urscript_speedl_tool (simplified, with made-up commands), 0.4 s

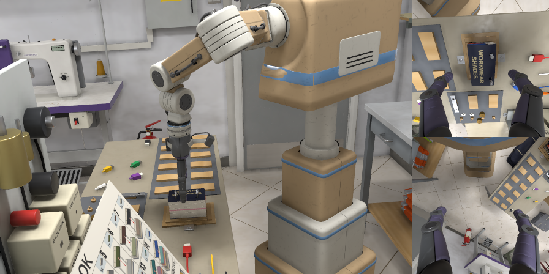R 155 96 1488, 0 100 0, -79 0 -61, 126, tips 0 -74 146, 0 74 147. L -88 530 973, 0 100 0, 3 0 -100, 107, tips 0 62 146, 0 -61 147. Base. Camera 623, -2 38 93, 100 6 0

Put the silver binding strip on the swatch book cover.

right: speedl(in_tool([-0.002, 0.002, 0.001, 0.00, 0.00, 0.00]), a=5)
right: rq_move(0)
right: set_thumb([0.000, 0.000, 0.000])
right: set_index([0.000, 0.000, 0.000])
left: speedl(in_tool([-0.195, -0.120, 0.020, 0.02, 0.01, -0.02]), a=5)
left: rq_move(91)
left: set_thumb([0.000, -0.021, 0.001])
left: set_index([0.000, 0.044, -0.002])
set_base([0.000, 0.000, 0.000])
